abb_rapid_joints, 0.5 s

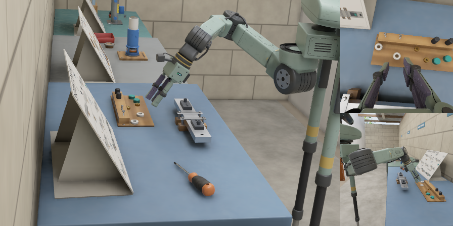R joints 55 107 -76 129 -97 75 60, 698 113 69, 52 13 -84, 32 -95 5, 36. Torso joints 582. Base. Camera 572 1896 681, 4 -94 -35, -100 -6 7
MoveAbsJ [54.9,106.9,-75.9,128.7,-97.5,75.4,60.5], vmax, fine, tool0;
g_MoveTo 35.5;
Set_torso [581.8];
Set_base [0.0,0.0,0.0];

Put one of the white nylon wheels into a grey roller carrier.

MoveAbsJ [54.5,105.5,-78.5,130.0,-102.8,73.9,68.2], vmax, fine, tool0;
